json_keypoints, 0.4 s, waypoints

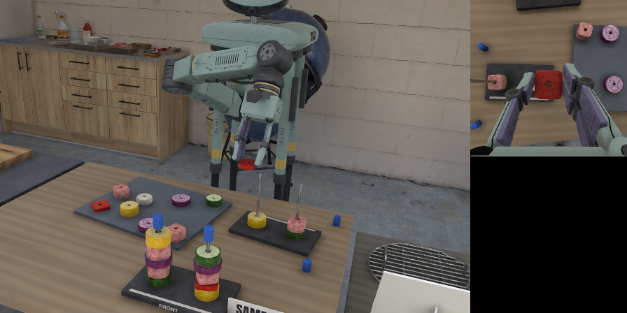R 788 189 184, 47 -7 -88, -13 -99 1, 39. Base. Camera 1672 429 526, -89 -28 -35, -31 95 5
{"arm": {"points": [731.3, 197.7, 289.5, 791.5, 218.8, 183.7, 783.7, 160.0, 184.2]}, "base": [0.0, 0.0, 0.000]}

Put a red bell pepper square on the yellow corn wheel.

{"arm": {"points": [737.6, 230.9, 286.9, 798.8, 249.4, 181.6, 790.5, 194.1, 181.9]}, "base": [-0.2, 0.0, 0.000]}
